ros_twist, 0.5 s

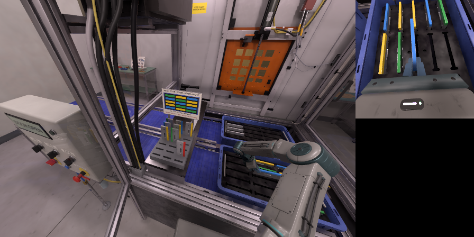R 587 -220 871, -4 -69 -72, -100 6 0, 9. Base. Head 16 35. Camera 8 174 1614, 78 23 -58, 28 -96 0

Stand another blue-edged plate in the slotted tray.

twist: {linear: {x: -0.016, y: -0.002, z: -0.029}, angular: {x: 0.01, y: 0.00, z: 0.00}}
gripper: {position: 0.000}
cmd_vel: {linear: {x: 0.000, y: 0.000}, angular: {z: 0.000}}
head: {pan: 0.00, tilt: 0.00}
